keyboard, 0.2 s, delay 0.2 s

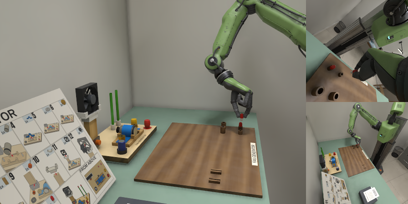R 319 338 1013, -9 91 -40, 91 -9 -41, 0, tips 16 37 125, 16 59 125, 7 45 63, -10 43 55. Base. Camera 428, -1 27 96, 100 3 0

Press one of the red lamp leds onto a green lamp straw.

> x1 B 0 0 5.7
